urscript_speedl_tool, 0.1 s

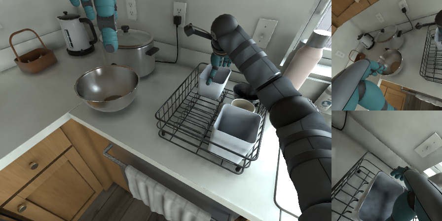R 185 337 531, 0 100 0, 51 0 86, 96, tips 15 -27 114, 21 121 114, 4 122 114, -13 124 110, -29 119 90. L -76 72 237, 0 100 0, 25 0 -97, 96, tips 15 12 123, 21 -106 124, 4 -106 125, -13 -107 122, -28 -104 102. Camera 511, 0 71 71, 100 0 0

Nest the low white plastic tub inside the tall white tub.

speedl(in_tool([0.000, 0.000, 0.000, 0.00, 0.00, 0.00]), a=5) # right
rq_move(0) # right
set_thumb([0.000, -0.029, -0.016]) # right
set_index([0.000, 0.025, -0.014]) # right
set_middle([0.000, 0.018, -0.009]) # right
set_ring([0.000, 0.000, 0.000]) # right
set_little([0.000, 0.000, 0.000]) # right
speedl(in_tool([0.000, 0.000, 0.000, 0.00, 0.00, 0.00]), a=5) # left
rq_move(0) # left
set_thumb([0.000, 0.000, 0.000]) # left
set_index([0.000, 0.000, 0.000]) # left
set_middle([0.000, 0.000, 0.000]) # left
set_ring([0.000, 0.000, 0.000]) # left
set_little([0.000, 0.000, 0.000]) # left
